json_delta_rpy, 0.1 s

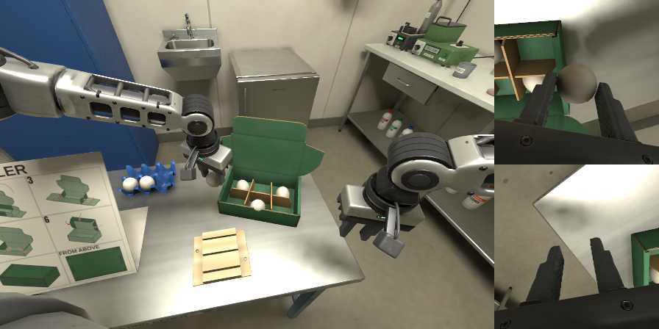R 363 -138 142, 4 0 -100, -8 100 0, 30. L 440 209 126, 15 4 -99, 21 97 7, 43. Base. Head 16 45. Camera 118 22 529, 68 19 -71, 27 -96 0

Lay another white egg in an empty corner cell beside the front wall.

{"left": {"position": {"x": -0.5, "y": -13.7, "z": -1.6}, "rotation": {"roll": -0.9, "pitch": -1.2, "yaw": 3.7}, "grip": 0.37}}
